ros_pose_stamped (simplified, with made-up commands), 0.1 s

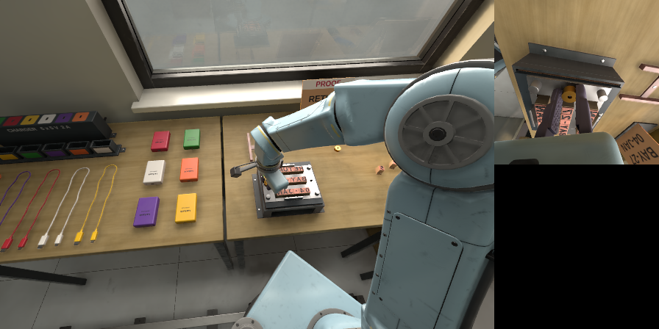R 281 383 84, 0 1 -100, 39 92 1, 21. Base. Camera -4 229 628, 45 35 -82, 62 -78 0
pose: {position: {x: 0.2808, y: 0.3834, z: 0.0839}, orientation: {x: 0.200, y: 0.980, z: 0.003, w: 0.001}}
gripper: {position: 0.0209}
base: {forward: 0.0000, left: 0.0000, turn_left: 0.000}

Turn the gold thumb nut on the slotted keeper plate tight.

pose: {position: {x: 0.2863, y: 0.3806, z: 0.0839}, orientation: {x: 0.438, y: 0.899, z: 0.003, w: 0.002}}
gripper: {position: 0.0156}
base: {forward: -0.0001, left: 0.0001, turn_left: 0.000}
